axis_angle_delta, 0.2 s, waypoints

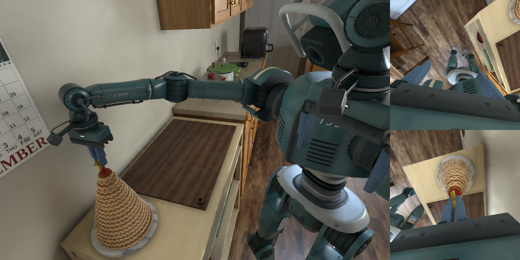R 621 -274 316, -1 0 -100, 70 -71 -1, 6. L 245 154 470, 0 0 -100, 0 -100 0, 110. Base. Camera 552 310 715, -33 -78 -53, -90 43 -7

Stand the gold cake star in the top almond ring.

right position: 0.0 0.0 -0.3; gripper: 2.2
left position: 0.0 0.0 0.0
